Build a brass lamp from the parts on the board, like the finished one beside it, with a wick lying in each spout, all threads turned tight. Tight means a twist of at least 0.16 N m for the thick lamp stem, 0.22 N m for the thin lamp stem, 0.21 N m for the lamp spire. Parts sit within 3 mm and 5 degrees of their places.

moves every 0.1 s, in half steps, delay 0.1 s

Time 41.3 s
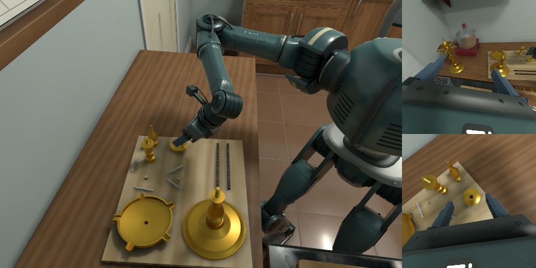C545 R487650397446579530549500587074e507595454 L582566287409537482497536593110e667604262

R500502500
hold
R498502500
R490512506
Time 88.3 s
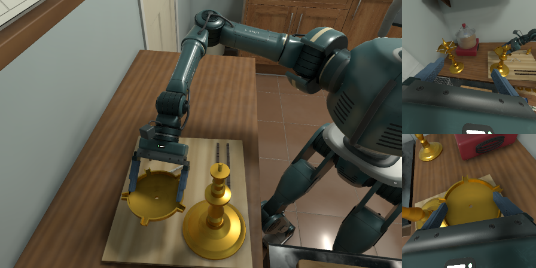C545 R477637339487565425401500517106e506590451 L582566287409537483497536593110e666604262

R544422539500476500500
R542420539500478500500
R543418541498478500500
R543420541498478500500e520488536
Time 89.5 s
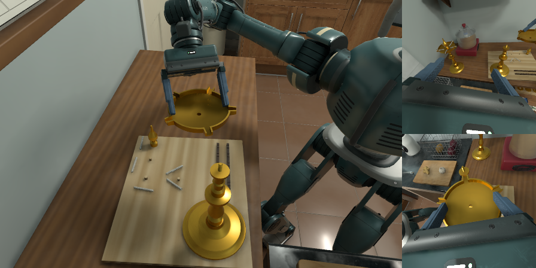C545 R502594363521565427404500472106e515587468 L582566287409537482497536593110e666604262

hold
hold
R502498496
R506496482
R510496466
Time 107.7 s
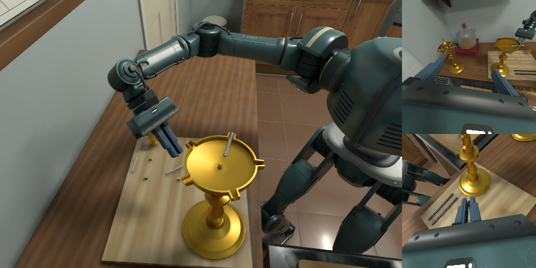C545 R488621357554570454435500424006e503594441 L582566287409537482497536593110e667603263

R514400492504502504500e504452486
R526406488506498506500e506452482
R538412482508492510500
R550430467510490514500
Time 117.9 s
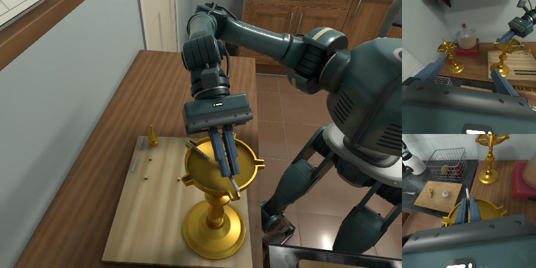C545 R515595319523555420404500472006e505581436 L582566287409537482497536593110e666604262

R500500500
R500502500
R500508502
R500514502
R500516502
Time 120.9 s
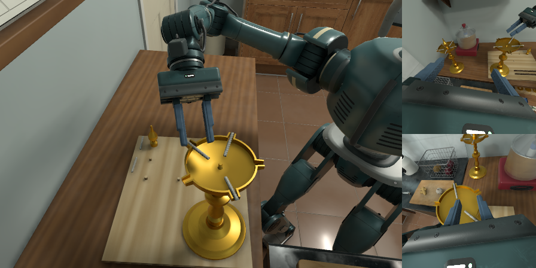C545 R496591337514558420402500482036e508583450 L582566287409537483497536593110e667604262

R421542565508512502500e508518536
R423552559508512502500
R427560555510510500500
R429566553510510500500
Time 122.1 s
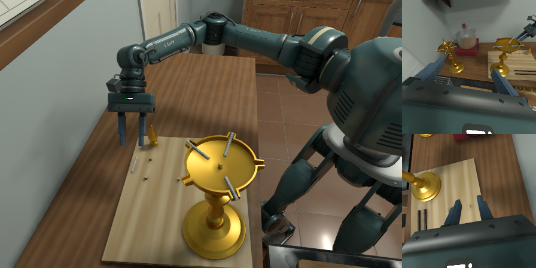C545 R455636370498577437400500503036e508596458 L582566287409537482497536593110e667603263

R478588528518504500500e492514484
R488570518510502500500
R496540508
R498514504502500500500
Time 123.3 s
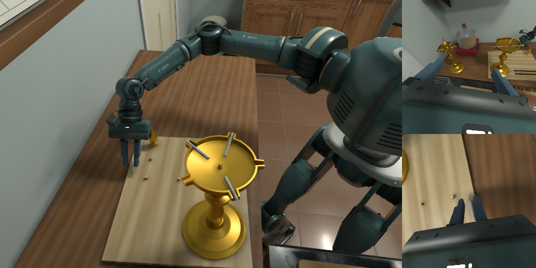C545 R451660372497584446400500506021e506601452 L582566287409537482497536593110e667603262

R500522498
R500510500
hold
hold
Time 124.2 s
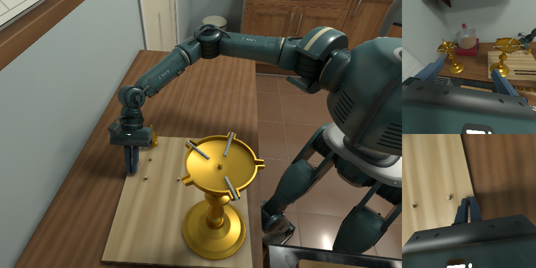C545 R450664372496584445400500507006e506602452 L582566287409537482497536593110e667603263

hold
R500488500
R502468498
R504440492498504500500
R508418488498510500500
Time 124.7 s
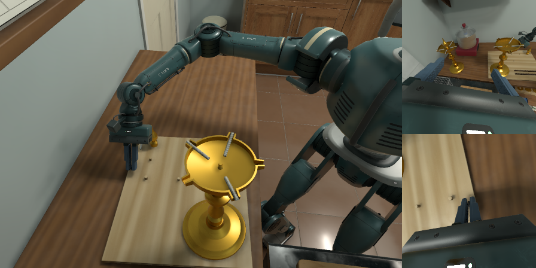C545 R451658371496584445400500507006e506600453 L582566287409537482497536593110e667603263

R512404482498514500500
R516398476498518500500e508456510
R522396472498522500500
R524394470500524502500
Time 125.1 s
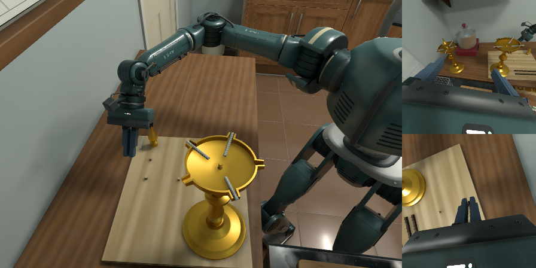C545 R455636367489583445402500520006e508592455 L582566287409537482497536593110e666604262

R528396468502528500500
R530400464502530498500
R536404460506534498500
R545410459510540496500
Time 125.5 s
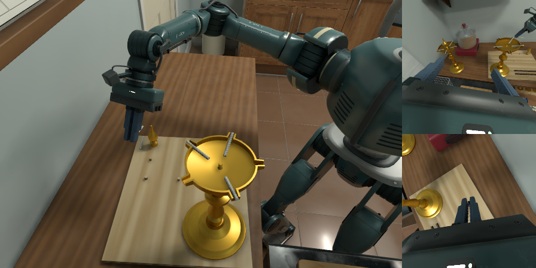C545 R462615360478584451409500541006e508582452 L582566287409537482497536593110e666604262

R553420453512548494500e507426438
R563432449514552490500e513420422
R573444447516556486500
R581456447514560484500
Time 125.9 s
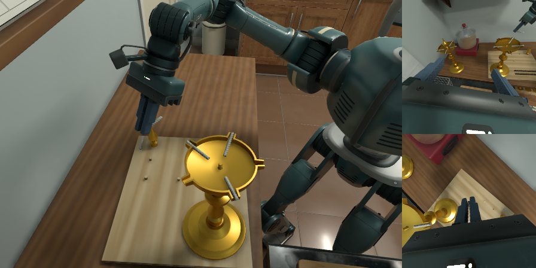C545 R475600349470590470430500571006e511566436 L582566287409537482497536593110e667603263

R589464447510560488500
R595470451506556490500
R599476455504554492500
R599482459500554496500
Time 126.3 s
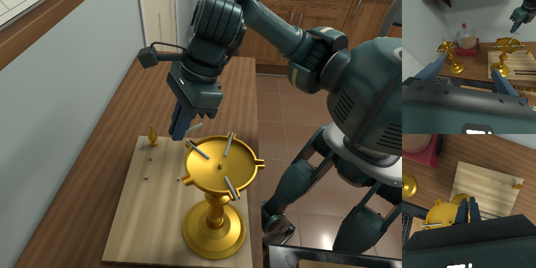C545 R495593338469594489465500594006e518556418 L582566287409537482497536593110e667603262

R602486461500552502500e551458437
R600492465500546504500e553462441
R576514475498534504500e537480456
R548532487498522502500
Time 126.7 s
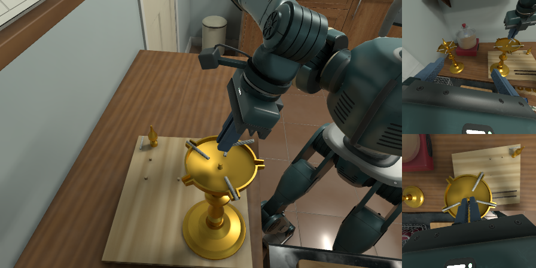C545 R515592331465594499498500600006e527549405 L583566286409537482496536593110e667603262

R522528494500512500500
hold
hold
hold
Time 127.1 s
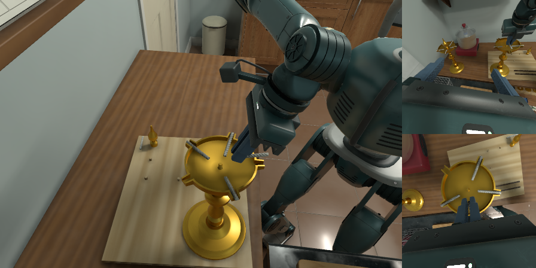C545 R518596330465593502503499600006e528549403 L582566287409537482497536593110e666604262

hold
hold
R500508500
R500516502
R500520502
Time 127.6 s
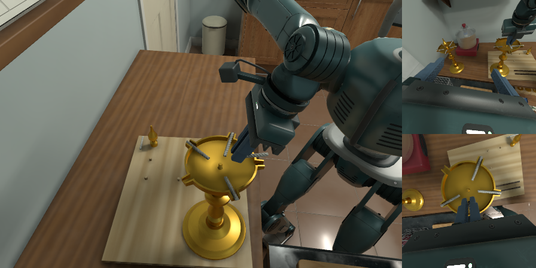C545 R518597330465594501503500600006e527549404 L582566287409537482497536593110e666604262

R502518500
R502516500
R500514500
R498512500
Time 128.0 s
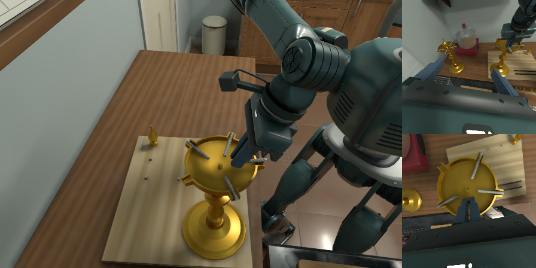C545 R518601330465594501503500600006e527550404 L582566287409537482497536593110e666604262

R500510500
R500506500
hold
hold
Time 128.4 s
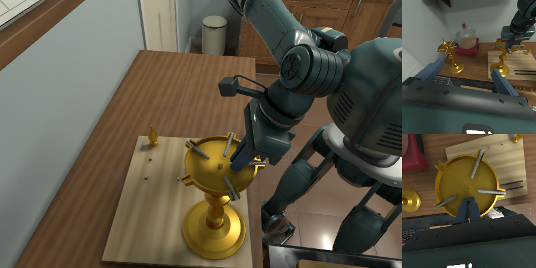C545 R518602330465594501503500600006e526551403 L582566287409537482497536593110e666604262

R500500500500498500510
hold
hold
hold
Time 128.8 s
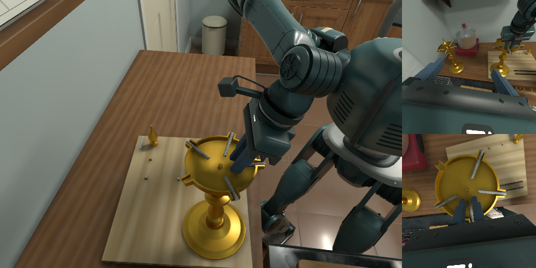C545 R518602330465594501502500600016e526551404 L582566287409537482497536593110e666604262

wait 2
R500486500500500500520
R498470500
R494456506500496500500
R484452518500490500500
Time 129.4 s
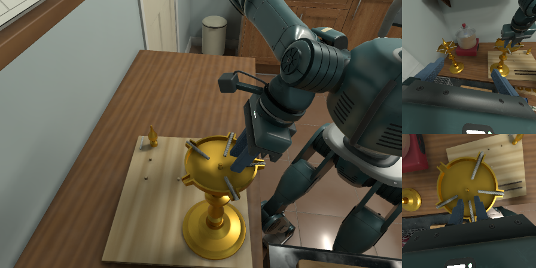C545 R518598330465594501502500600034e527549404 L582566287409537482497536593110e666604262

R460468539500480498500
R437488561500468498500
R427502573500460498500
R427506575500458500500
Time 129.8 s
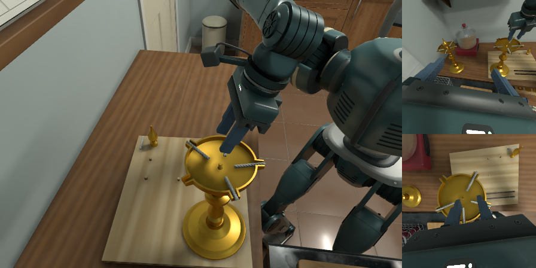C545 R508593340466594495483500599036e520552420 L582566287409537483497536593110e666604262

R429510575500458500500e469536600
R429512573500456500500e475540596
R429516573498456502500e481548592
R429522573498456504500
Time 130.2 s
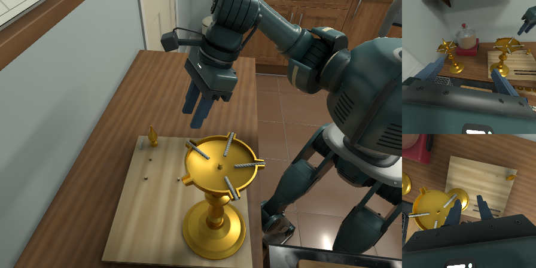C545 R493595356469594483453500588036e515561441 L582566287409537483497536593110e667604263

R431526573498456506500
R433530571496456506500
R435538569492456506500
R437542567490456508500
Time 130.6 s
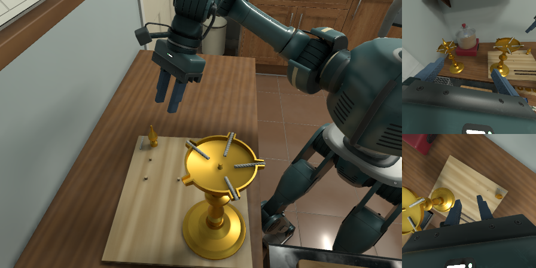C545 R478601372472591470427500569036e513575459 L582566287409537483497536593110e666604262

R439548565490456508500
R443554563488456508500
R447562561486456508500
R451564559484458506500
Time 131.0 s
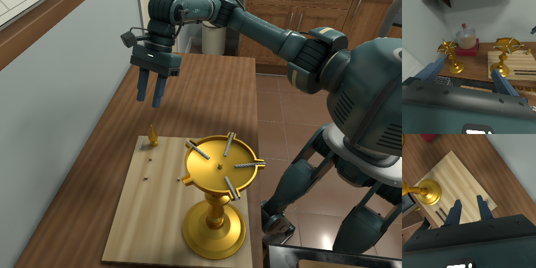C545 R465612386479587454409500542036e517589471 L582566287409537483497536593110e666604262

R455570557484460504500
R461576554484464504500
R467584550484466504500
R473588546484470504500
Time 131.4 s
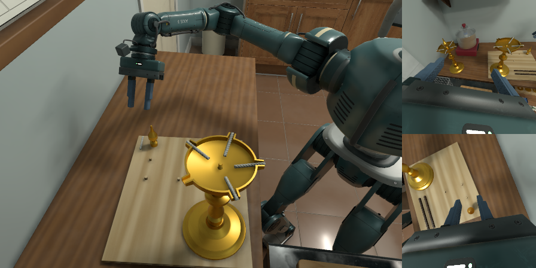C545 R456627398491580440401501516036e519596476 L582566287409537483497536593110e666604262

R482590540486476502500e500512500
R490594534488480500500e496508494
R496586522492486500500
R500570512494492502500
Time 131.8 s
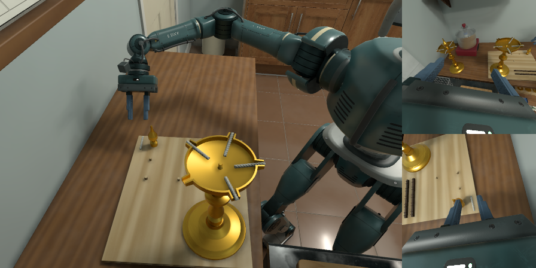C545 R452647406501573432400501499036e519599476 L582566287409537482497536593110e667604262

R500540504
R500514502500500500500
hold
hold
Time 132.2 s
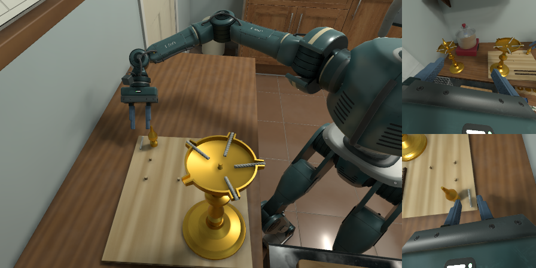C545 R452654407502572431400500497036e518600475 L582566287409537482497536593110e666604262

hold
R502514488500500500485
R502528478
R502536478
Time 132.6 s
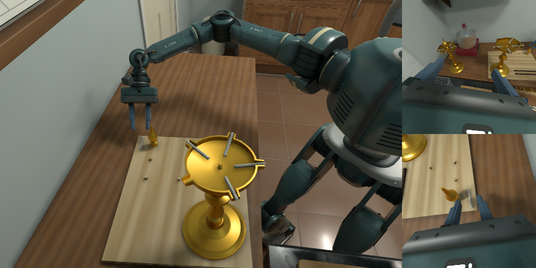C545 R453656405502572431400500497030e517600474 L582566287409537482497536593110e667604263

R500538488
R500530496
R500520500
R500510500
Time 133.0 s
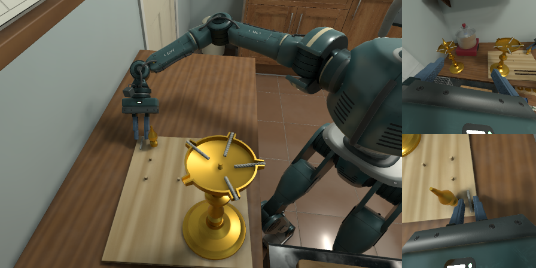C545 R453663403502572431400500497021e516601472 L582566287409537482497536593110e666604262

hold
hold
R500500500500500500485
hold
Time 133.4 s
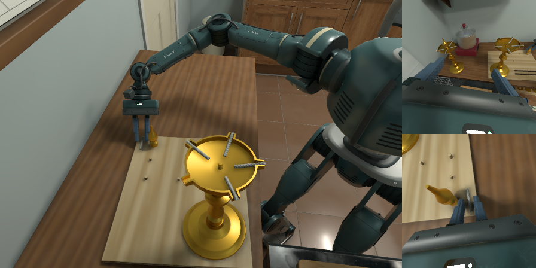C545 R452664403502572431400500497019e516602472 L582566287409537482497536593110e666604262

hold
hold
hold
hold
R500484500
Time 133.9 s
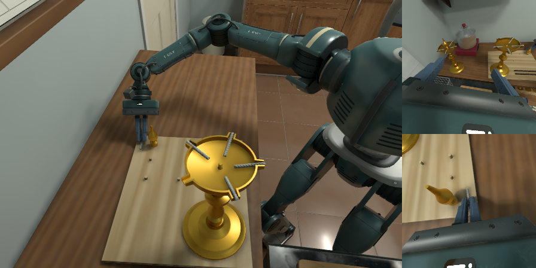C545 R452664403502572431400500497006e516602472 L582566287409537482497536593110e666604262

R500468496
R494452480504504500500
R490444462506508500500
R489432444508512500500
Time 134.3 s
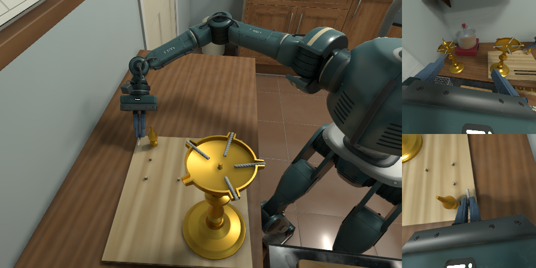C545 R451654399500573432400500500006e516599472 L582566287409537482497536593110e667604263

R491428432508514500500
R495422426506518500500e488462474
R503418428504520502500
R513412432498522502500
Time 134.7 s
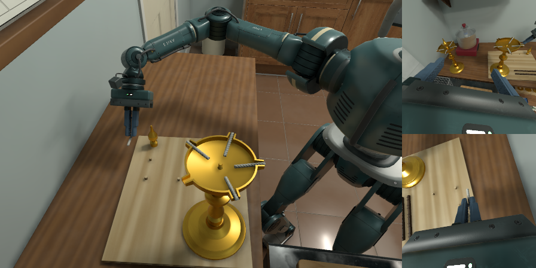C545 R451638384492576436401500512006e513592467 L582566287409537482497536593110e666604262

R521414438494524502500
R529412444490526502500
R537410448488526502500
R545410451486526504500
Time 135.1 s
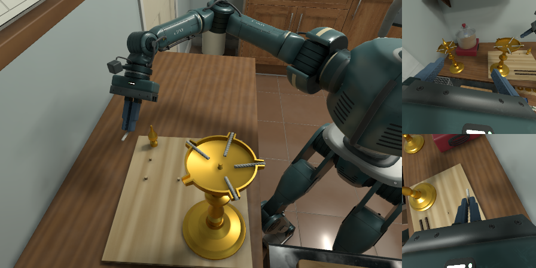C545 R457619372479572434405500530006e514587467 L582566287409537482497536593110e666604262

R551414451486528506500
R555422449486528506500e508464498
R557428443486528506500
R561438437488530506500
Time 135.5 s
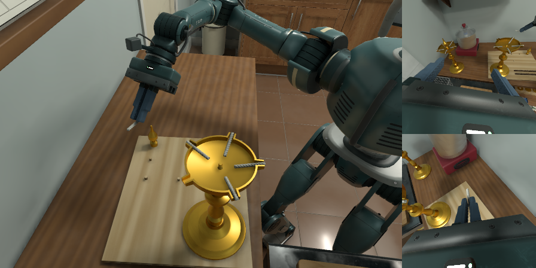C545 R468601360462564433413499549006e515580466 L582566287409537482497536593110e667603263

R565448433488530506500
R565458429490528506500e501434440
R565466425492528504500
R567474423494528504500
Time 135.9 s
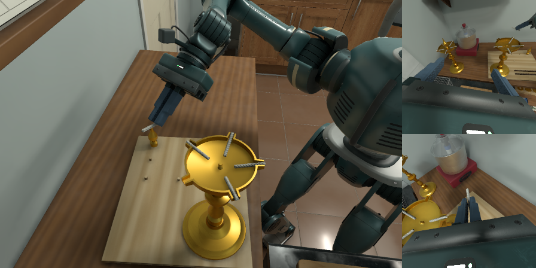C545 R482592345446558439425499566006e515566453 L582566287409537482497536593110e666604262

R567482421496528502500
R567488419496526502500e521432384
R565498423496524502500e529442384
R551518443498518502500
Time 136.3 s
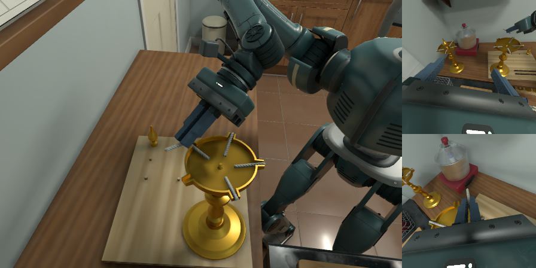C545 R497590328434555449439500579006e519553429 L582566287409537482497536593110e667603263

R532534462500512500500
R514526482
hold
hold
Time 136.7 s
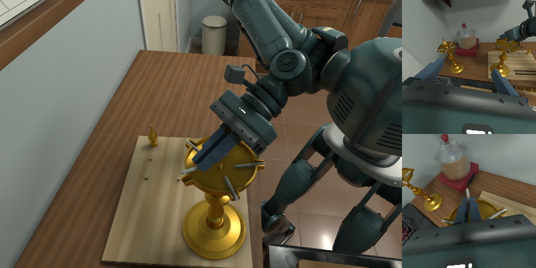C545 R501594323431555453443500582006e521551420 L582566287409537482497536593110e667603263

hold
R500510500
R500518502
R500520502
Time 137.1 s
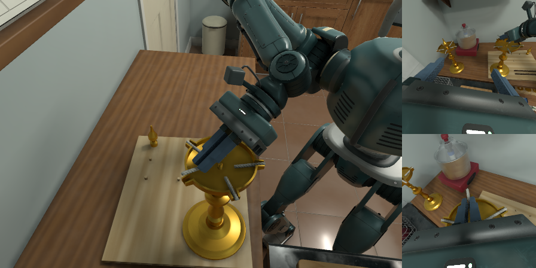C545 R501596323432556453443500582006e520552420 L582566287409537482497536593110e667603263

R500516502
R500516502
R500516500
R500514500
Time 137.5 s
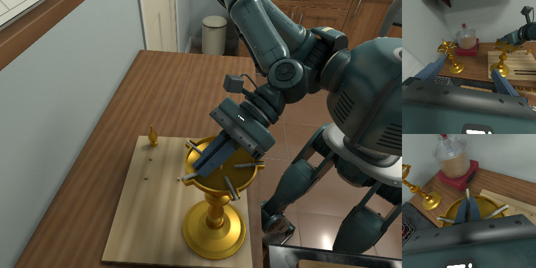C545 R501600324432555453443500582006e519553420 L582566287409537482497536593110e667603263

R500510500
hold
R500502500
hold
hold
